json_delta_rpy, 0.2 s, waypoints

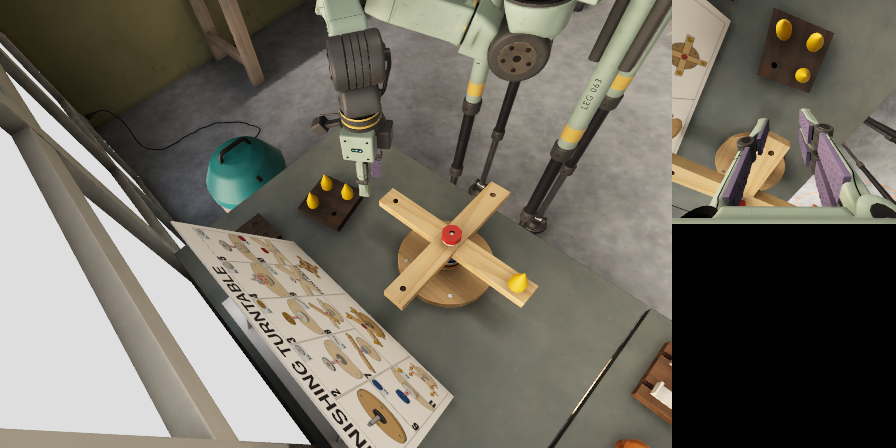R 630 -36 131, 0 -1 -100, -84 -54 0, 37. Base. Camera 914 292 661, -27 -47 -84, -73 67 -14

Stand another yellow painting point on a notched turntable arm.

{"arm": {"position": {"x": 2.4, "y": -45.5, "z": -20.4}, "rotation": {"roll": -0.2, "pitch": 0.1, "yaw": -0.1}}, "base": {"forward": -0.1, "left": 0.0, "turn_left": 0.0}}
